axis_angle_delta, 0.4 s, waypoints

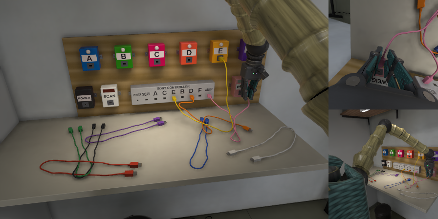R 76 -983 100, 2 -13 -99, 98 18 0, 16. Base. Camera 386 39 527, 6 -89 -44, -100 -6 -3

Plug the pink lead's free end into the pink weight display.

position: 0.0 -0.1 0.0; gripper: 0.0
base: 0.0 0.0 0.0
